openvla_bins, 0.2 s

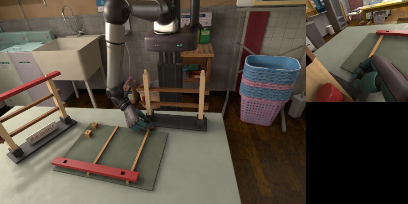R -12 108 869, 80 49 35, -1 59 -81, 0, tips 21 42 123, 22 54 125, 5 36 72, -10 40 66, -21 39 59. Base. Camera 590, -8 -83 -55

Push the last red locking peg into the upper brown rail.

125 129 129 128 129 127 0 128 128 128 128 128 128 128 128 128 128 128 128 128 128 128 128 128 128
